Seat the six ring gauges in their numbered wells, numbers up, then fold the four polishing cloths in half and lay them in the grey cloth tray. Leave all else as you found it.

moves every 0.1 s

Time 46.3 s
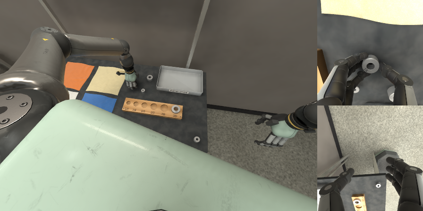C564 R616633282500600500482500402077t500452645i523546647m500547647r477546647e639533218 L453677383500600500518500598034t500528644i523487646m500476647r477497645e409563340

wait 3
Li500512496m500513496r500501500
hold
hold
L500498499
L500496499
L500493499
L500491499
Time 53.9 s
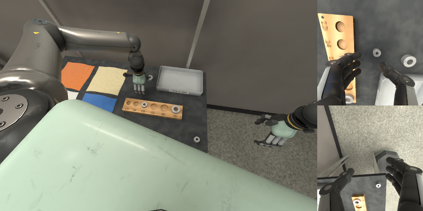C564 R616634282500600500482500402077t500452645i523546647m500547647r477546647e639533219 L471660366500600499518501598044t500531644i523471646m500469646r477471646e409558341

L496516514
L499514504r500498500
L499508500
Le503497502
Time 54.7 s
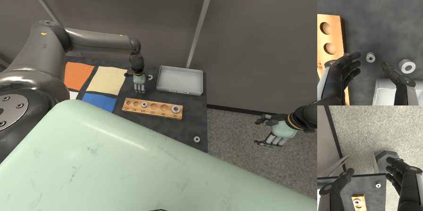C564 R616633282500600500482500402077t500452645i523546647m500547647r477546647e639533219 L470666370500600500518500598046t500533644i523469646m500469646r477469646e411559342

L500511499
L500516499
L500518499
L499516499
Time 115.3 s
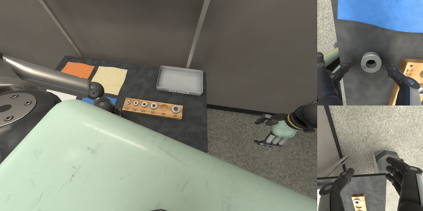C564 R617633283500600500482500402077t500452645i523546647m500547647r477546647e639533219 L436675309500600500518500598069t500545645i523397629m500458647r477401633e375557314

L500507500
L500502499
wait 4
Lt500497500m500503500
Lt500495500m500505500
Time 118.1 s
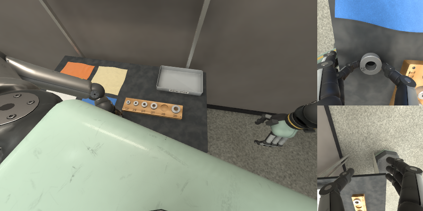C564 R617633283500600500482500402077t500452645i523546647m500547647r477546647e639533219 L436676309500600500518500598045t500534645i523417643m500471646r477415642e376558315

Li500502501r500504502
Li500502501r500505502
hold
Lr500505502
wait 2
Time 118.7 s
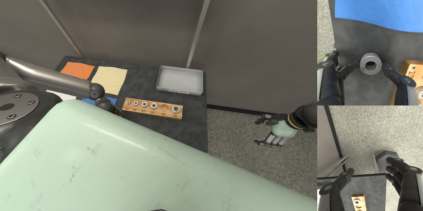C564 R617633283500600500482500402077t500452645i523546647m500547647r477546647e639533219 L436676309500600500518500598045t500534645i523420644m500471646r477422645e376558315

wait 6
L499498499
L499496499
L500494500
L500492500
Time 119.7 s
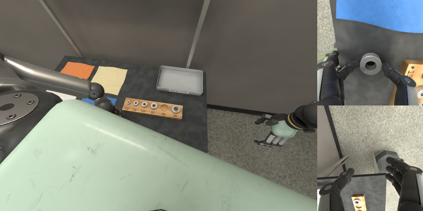C564 R617633283500600500482500402077t500452645i523546647m500547647r477546647e639533219 L436675309500600500518500598045t500534645i523420644m500471646r477422645e375557314

L500490499
L500488499
L500485499
L501482499
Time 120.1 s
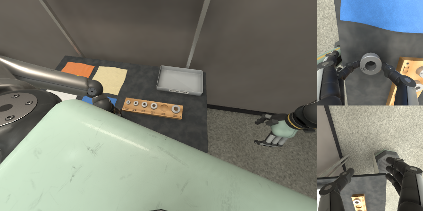C564 R617633283500600500482500402077t500452645i523546647m500547647r477546647e639533219 L436670309500600500518500598045t500534645i523420644m500471646r477423645e374556312

L505475501
L512470503
L525476508
L536485512
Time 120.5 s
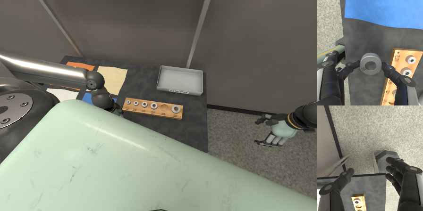C564 R617633283500600500482500402077t500452645i523546647m500547647r477546647e639533220 L442659312500600500518500598045t500534645i523420644m500471646r477423645e376554316

L542493515
L543497515e547505544
L543498514
L543498514
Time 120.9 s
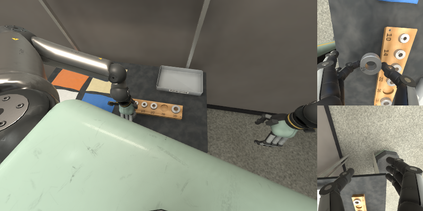C564 R617633283500600500482500402077t500452645i523546647m500547647r477546647e639533219 L461658318500600500518500598045t500534645i523420644m500471646r477423645e396557334

L543499513
L542499513
L542499514e543500519
L541499514e545490518
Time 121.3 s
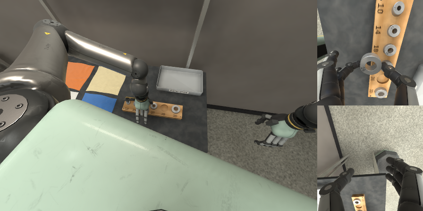C564 R616633283500600500482500402077t500452645i523546647m500547647r477546647e639533219 L480658324499600500518500598045t500534645i523420644m500471646r477423645e416559344

L540498514e544491514
L539498514e540495510
L536499512
L532500511501500499500
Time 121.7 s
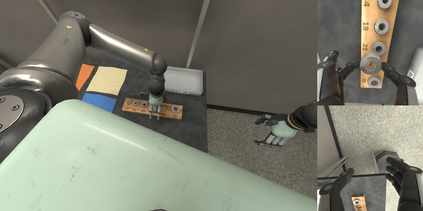C564 R616634282500600500482500402077t500452645i523546647m500547647r477546647e638533219 L497658330499600500518501598045t500534645i523420644m500471646r477423645e434556349

L526504509
L521509507
L513512504
L506513502
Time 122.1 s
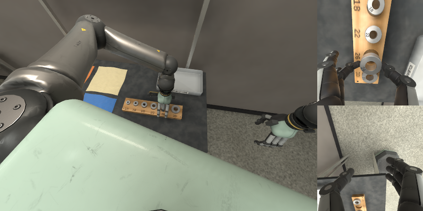C564 R616633282500600500482500402077t500452645i523546647m500547647r477546647e638533219 L507662333500600500518500598045t500534645i523420644m500471646r477423645e443559349

L501512500
L499509499
L498504499
hold
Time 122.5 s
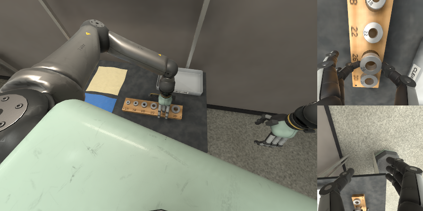C564 R616633282500600500482500402077t500452645i523546647m500547647r477546647e639533218 L508667333500600500518500598045t500534645i523420644m500471646r477423645e444562348

hold
hold
L499501500
L498503500
L498504499
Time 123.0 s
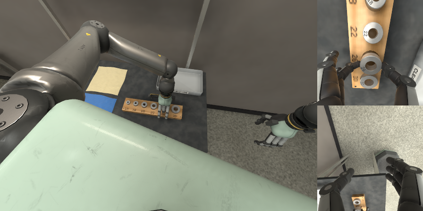C564 R616633282500600500482500402077t500452645i523546647m500547647r477546647e638533219 L507668334500600500518500598045t500534645i523420644m500471646r477423645e444563348

L498504499
L499504499
L499504499
L499504499
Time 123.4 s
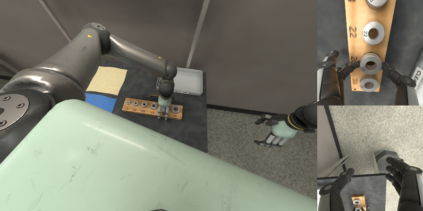C564 R616633282500600500482500402077t500452645i523546647m500547647r477546647e638533219 L507670333500600500518500598045t500534645i523420644m500471646r477423645e444564348

L499503500
L499502500
hold
L498499499
hold
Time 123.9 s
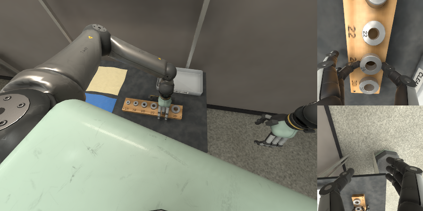C564 R616633282500600500482500402077t500452645i523546647m500547647r477546647e638533219 L507672334500600500518500598045t500534645i523420644m500471646r477423645e444565348

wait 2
L499500499t500487497m500519495
Lt500499500m500501500
Lt500501500m500499500
hold
L499500499500500500500t500500499m500499500
Lm500499500
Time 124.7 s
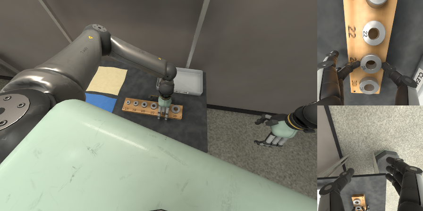C564 R616634282500600500482500402077t500452645i523546647m500547647r477546647e638533219 L507672334500600500518500598050t500537645i523420644m500470646r477423645e444565348

Lt500504500i500499499m500494500r500498499
Lt500509500i500488493m500488500r500488494
Lt500513500i500484490m500482500r500483491
Lt500512500i500485491m500479500r500486492
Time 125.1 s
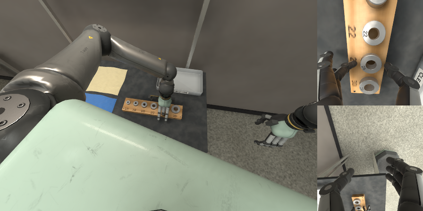C564 R616633282500600500482500402077t500452645i523546647m500547647r477546647e638533219 L507672334500600500518500598070t500546645i523408637m500458646r477409639e444565348

Lt500507500i500489491m500482499r500487491
Lt500502500i500492494m500488499r500491492
Lm500499500r500493494
Lm500506501
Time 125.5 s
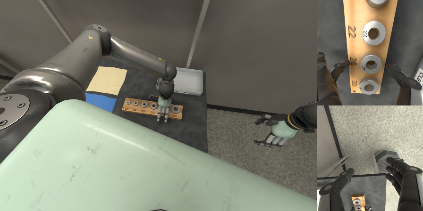C564 R616633282500600500482500402077t500452645i523546647m500547647r477546647e638533219 L507672334500600500518500598087t500549645i523398630m500445646r477401632e444565348

Li500499499m500508501
hold
Lm500506500
Lm500507500r500496496
hold
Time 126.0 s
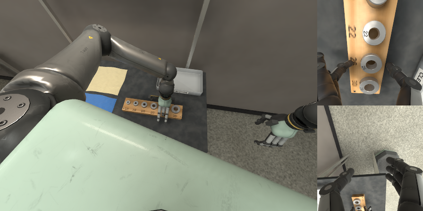C564 R616633283500600500482500402077t500452645i523546647m500547647r477546647e639533219 L507672334500600500518500598080t500549645i523398629m500452646r477401632e444565348

Lm500504501
hold
R497499501t500502500i500497500m500496500r500497500 L498498500
R495500506t500505500i500493500m500493500r500493500 L498495500
R491502511500501500500t500509500i500490500m500490500r500495500 L499491500m500499500
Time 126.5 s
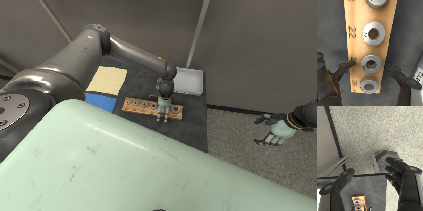C564 R616634284500600500482500402072t500454645i523544647m500543647r477543647e638533221 L507671334500600500518500598077t500550645i523398629m500455647r477401632e444564348

R487503515500502500500t500509500i500495500m500495500r500495500 L499487500m500498500
R484504520500502500500t500505500i500495500m500495500r500495500 L499483500
R481505525500502500500t500500501i500499500m500499500r500499500 L499479500
R477506529500503499500t500506500i500495500m500496500r500497500e490496542 L501476502e500483503
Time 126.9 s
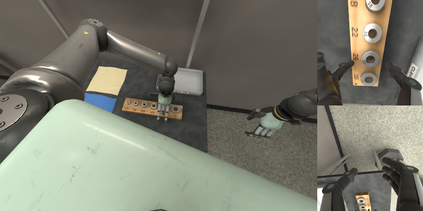C564 R609636293500600500479500402059t500460645i523537647m500537647r477538647e637532233 L507664334500600500518500598078t500550645i523398629m500454647r477401632e443561349

R475507532501504499500t500501500i500499500m500499500r500499500e487497544 L503475506
R475507534501504500500t500504500i500498500m500498500r500497500 L505478511500501500500
R474507534500503501500t500500499i500501500m500499500r500498500 L508482516500503500500
R475507534500503500500t500500499m500501500 L511487520500504500500
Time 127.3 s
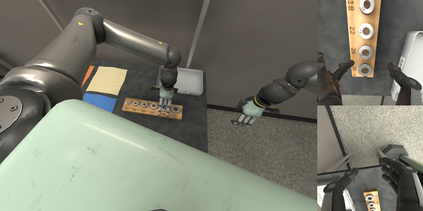C564 R599639308500600500474500403055t500463645i523535647m500535647r477536647e631532251 L510654339500600500520500598079t500550645i523398629m500453647r477401632e444554350

R475508534501503500500t500499500m500501500 L512492522500505500500
R475508533501503500500 L512496523500505500500
R474508533500504500500 L512499523500505500500
R474508533500504500500e474507535 L512500522500504500500
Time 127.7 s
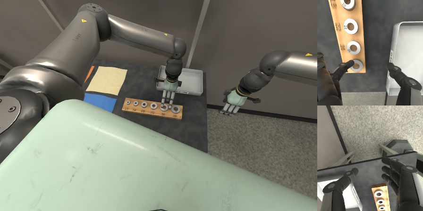C564 R588643323500600500469499405056t500462645i523536647m500536647r477536647e621536267 L516653349500600500527500596079t500550645i523398629m500453647r477401632e449552349

R474509533501503500500e471508534 L512500523500504500500
R474509532501503500500 L513500523501505500500
R475510531501503500500 L512500522501505500500
R477509528501503500500 L511500520500504500500
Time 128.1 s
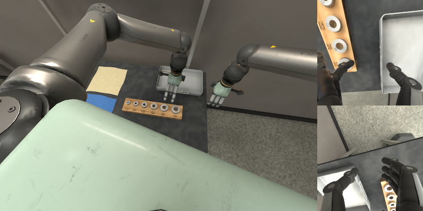C564 R577648338500600500464500407056t500462645i523536647m500536647r477536647e609540281 L522653359500600500534500594079t500550645i523398629m500453647r477401632e456551349

R479509524500503499500 L510500518500504500500
R481508520 L509500515501503500500
R484506516501502500500 L507499512501503500500
R488505512 L505499509
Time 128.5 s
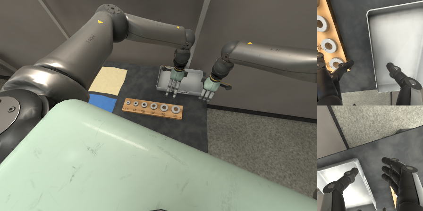C564 R569652348500600500461500408056t500462645i523536647m500536647r477536647e598544289 L526654366500600500539500592079t500550645i523398629m500453647r477401632e462551347

R491504509501501500500 L504499507500501499500
R494502505 L503499503500501499500
hold
R500499499
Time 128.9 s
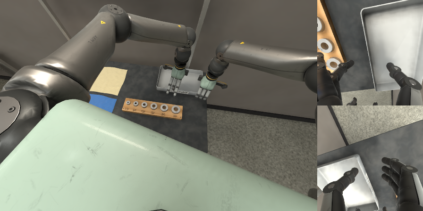C564 R567653351500600500460500408056t500462645i523536647m500536647r477536647e595546291 L528654369500600499540500591079t500550645i523398629m500453647r477401632e464552347

hold
hold
R500499499
hold
R499499500
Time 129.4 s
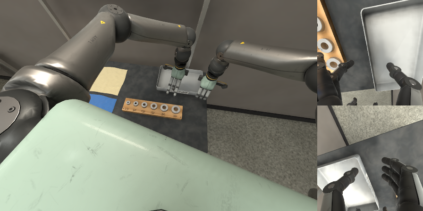C564 R567653351500600500460500408056t500462645i523536647m500536647r477536647e595546291 L528654369500600500540500592079t500550645i523398629m500453647r477401632e463551347

hold
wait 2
R500499498 Lt500501501i500501501m500498500r500497498
Lt500508502i500508506m500491501r500504503
Lt500517502i500518512m500486501r500511508
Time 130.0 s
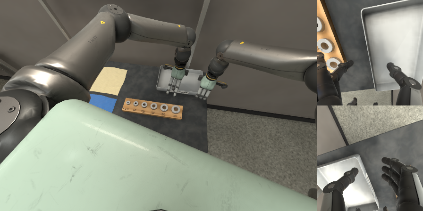C564 R567653351500600500460500408056t500462645i523536647m500536647r477536647e595546291 L528654369500600500540500592083t500552645i523400631m500451647r477401632e463552347

Lt500520501i500523514m500478500r500519512
Lt500517499i500521511m500485499r500520511
Lm500489499r500516508
Lt500508498i500506503m500494499r500509504
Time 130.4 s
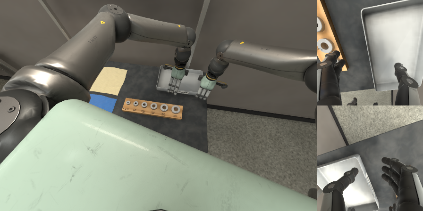C564 R567653351500600500460500408056t500462645i523536647m500536647r477536647e595546291 L528654369500600500540500592124t500572646i523424645m500430647r477422645e463552347

Lt500504499
hold
B500502501
B500508502
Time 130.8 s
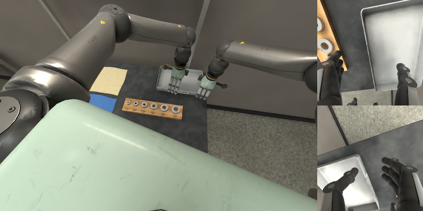C564 R567653351500600500460500408056t500462645i523536647m500536647r477536647e594546291 L527654369500600500540500592126t500576645i523426646m500426647r477426647e463552347

B499516504
B499524507
L495500501500500500500 B499532510
B499540512
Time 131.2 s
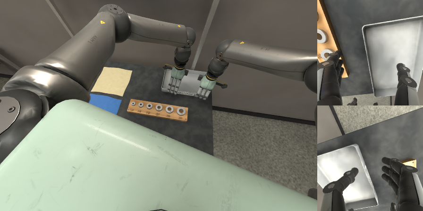C564 R566653352500600501460500408056t500462645i523536647m500536647r477536647e593546292 L527654369500600500540500592126t500576645i523426646m500426647r477426647e462552348

B498547514
L498499499 B498552516
B497557517
B497561518
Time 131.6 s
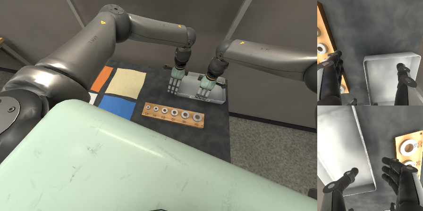C564 R566653351500600500460500408056t500462645i523536647m500536647r477536647e594546291 L527654369500600500540500592126t500576645i523426646m500426647r477426647e463551347

B497565519
B497566520
B497568521
B497568521
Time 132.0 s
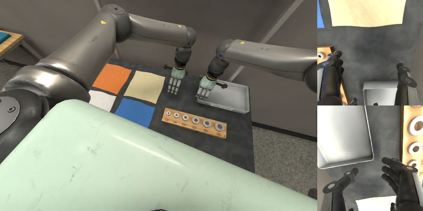C564 R567653351500600500460500408056t500462645i523536647m500536647r477536647e594546291 L527654369500600500540500592126t500576645i523426646m500426647r477426647e464551347

B497566520
B497563519
B497561518
B498556517
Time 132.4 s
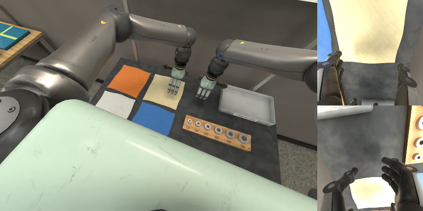C564 R567653351500600500460500408056t500462645i523536647m500536647r477536647e595546291 L528654369500600500540500592126t500576645i523426646m500426647r477426647e464551347

B498552516
B498545514
B499539511
B499532509
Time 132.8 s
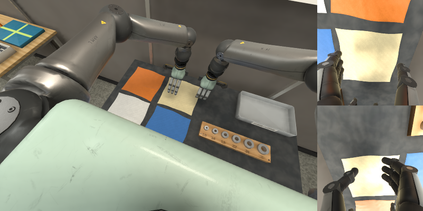C564 R567653351500600500460500408056t500462645i523536647m500536647r477536647e596546291 L528654368500600500540500591126t500576645i523426646m500426647r477426647e465552347

B499523507
B499515505
B500507502
hold
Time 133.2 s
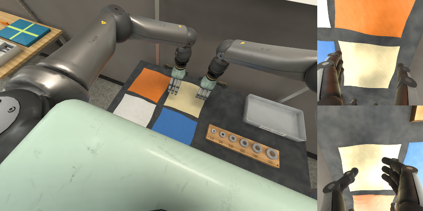C564 R567653351500600500460500408056t500462645i523536647m500536647r477536647e596546291 L528654368500600500540500591126t500576645i523426646m500426647r477426647e465552347

hold
hold
hold
hold
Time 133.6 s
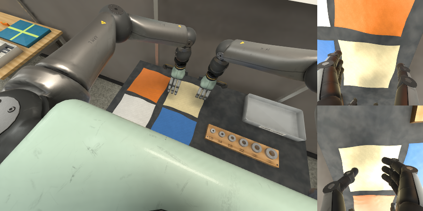C564 R567653351500600500460500408056t500462645i523536647m500536647r477536647e594546291 L527654369500600500540500592126t500576645i523426646m500426647r477426647e463552347

R499501499 L499501499t500497500i500503500m500503500r500503500
R501504499 L500503498t500494500i500507500m500506500r500506500
R502507498 L501507497t500491500i500509500m500509500r500509500
R502509498 L501510497t500490500i500510500m500510500r500510500
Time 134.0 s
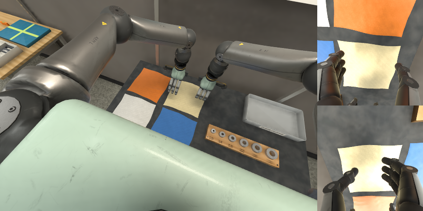C564 R567655351500600500460500408056t500462645i523536647m500536647r477536647e595547291 L528656369500600500540500591120t500570645i523433647m500433647r477432647e464553347

R502512499 L501512497t500490500i500510500m500510500r500510500
R502514499500501500500 L501514497t500492500i500511500m500510500r500510500
R502515498 L501515497t500494500i500511500m500511500r500510500
R502516499 L501515497501501500500t500494500i500511500m500511500r500511500
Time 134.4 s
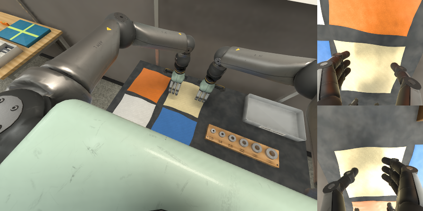C564 R568662351500600500459500409056t500462645i523536647m500536647r477536647e593551292 L528662368500600500540501592097t500560646i523446647m500445647r477445647e466557346

R502516499 L501515497t500493499i500511500m500511500r500511500
R502515498 L501515497t500492499i500511500m500511500r500511500
R501514498 L500515497t500492499i500512500m500511500r500511500
R500514499 L500513497t500491500i500505500m500504500r500504500
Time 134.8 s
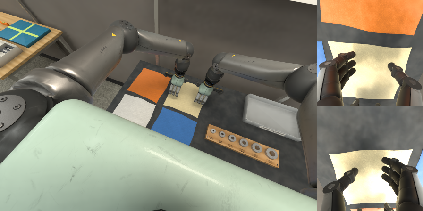C564 R569669351500600500459500409056t500462645i523536647m500536647r477536647e592556292 L529669367500600500541500591075t500552645i523459647m500459647r477458647e468561345

R500512499 L500512498t500490500i500505500m500505500r500505500
R500511498 L500510499t500490500r500504500
R500509498 L500509499t500490500
R500508499 L499508498t500496499i500504499m500505499r500505499
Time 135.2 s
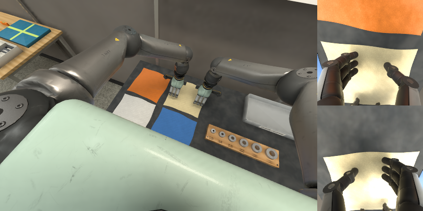C564 R569674351500600500459500409056t500462645i523536647m500536647r477536647e590560292 L529674367500600500541500591061t500541645i523463647m500463647r477463647e470564344

R500507499 L499507498t500499500i500501500m500501500r500501500
R499505499 L500505499t500498500
R500503499 L500503499m500499500r500499500
R500502498 L499502499
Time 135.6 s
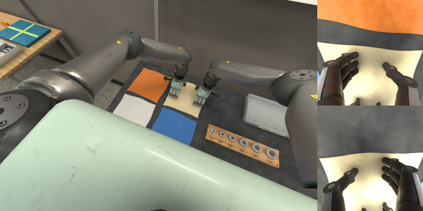C564 R569677351500600500459500409056t500462645i523536647m500536647r477536647e589562292 L529677367500600500541500591057t500539645i523464647m500464647r477464647e471566343

Ri500499500 L499501499
R500501498
hold
hold
Rt500503500i500496500m500497500r500496500 Lt500497500i500504500m500503500r500503500
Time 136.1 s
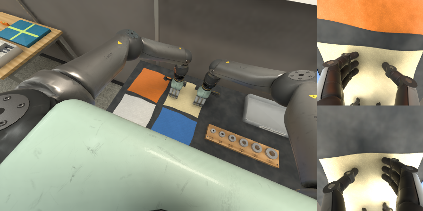C564 R569677351500600500459500409056t500462645i523536647m500536647r477535647e589562293 L529677367500600500541500591056t500538645i523465647m500464647r477464647e471566343

Rt500505500i500495500m500495500r500495500 L499501499t500495500i500505500m500505500r500505500
R500502498r500495500 Lt500495500i500505500
Rt500505500i500495500m500495500r500495500 Lt500495500i500505500m500505500r500505500
Rt500505500i500495500m500495500r500495500 Lt500495500i500505500m500505500r500505500
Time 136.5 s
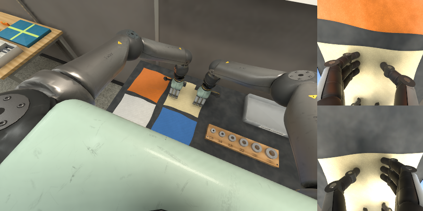C564 R569677351500600500459500409048t500467645i523533646m500532647r477532647e589563293 L529677367500600500541500591047t500533645i523468647m500469647r477467647e471566343

Rt500505500i500495500m500495500r500495500 Lt500495500i500505500m500505500r500505500
Rt500505500m500495500r500494500 Lt500495500i500505500m500505500r500505500
Rt500505500i500495500m500495500 Lt500494500i500506500m500505500r500505500
Rt500505500m500495500r500498500 Lt500494500i500506500m500505500r500505500
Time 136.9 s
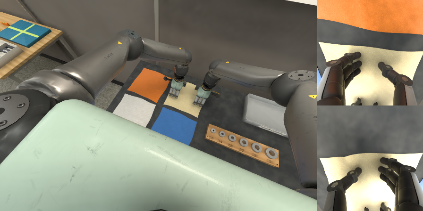C564 R569677351500600500459499409037t500471645i523532647m500526647r477531647e589563293 L529677367500600500541500591037t500527645i523470647m500473647r477470647e471566343

Rt500505500i500495500m500495500 Lt500494500m500506500r500505500
Rt500505500m500495500r500499499 Lt500494500i500506500m500506500r500506500
Rt500506500i500499500m500495500 Lt500494500i500506500m500506500
Rt500506500m500495500 Lt500494500i500506500m500507500r500506500
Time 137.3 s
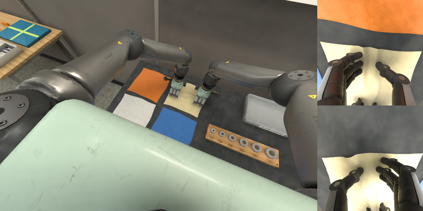C564 R569677352500600500459500409027t500476645i523533647m500521647r477530646e588563293 L529677367499600500541500591028t500521645i523474647m500476648r477475647e472566343

R501502500t500506500i500499500m500495500 Lt500494500i500507499m500502499r500506500
Rt500506500i500499500m500495500 Lt500494500i500507499r500506500
Rt500507500i500499500m500494500 Lt500494500i500507499r500506500
Rt500507499i500499499m500494499 Lt500494500r500502500
